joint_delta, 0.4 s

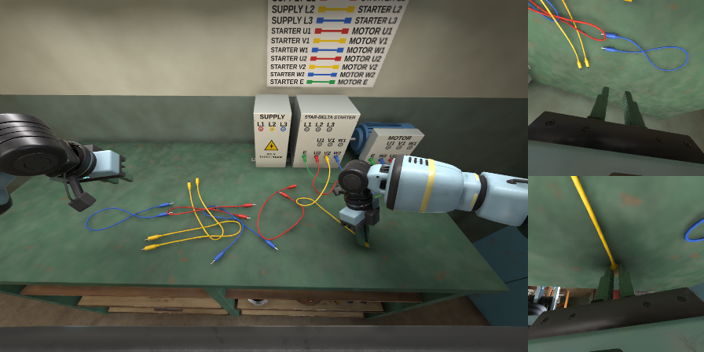R joints 105 44 -104 97 92 -99 -160, 409 -296 839, -42 -28 -86, 57 -82 -1, 10. L joints 95 74 -65 123 64 -83 60, 499 378 1008, 49 9 -87, -21 98 -1, 25. Torso joints 435. Base. Head 0 46. Camera 179 0 1347, 70 0 -72, 0 -100 0

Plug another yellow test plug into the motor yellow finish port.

R558523527535553443520490 L499500499500499501500500
